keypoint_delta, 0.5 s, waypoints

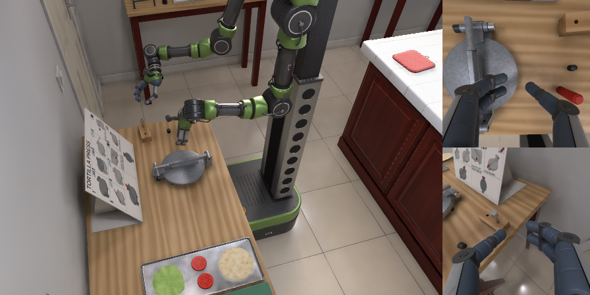R -357 1143 1343, -43 56 -71, -86 -1 51, 32, tips 0 -25 146, 12 24 147, -12 24 147. L -162 1146 1093, -27 96 -6, -18 2 98, 29, tips 0 23 146, 12 -22 147, -12 -22 147. Base. Camera 2133, 1 74 67, 100 -2 0

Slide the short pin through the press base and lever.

R500500500504500497496500502t500500500i500500500m500499500 L478572629443467535415468525t500500500i500500500m500500500 B500500500
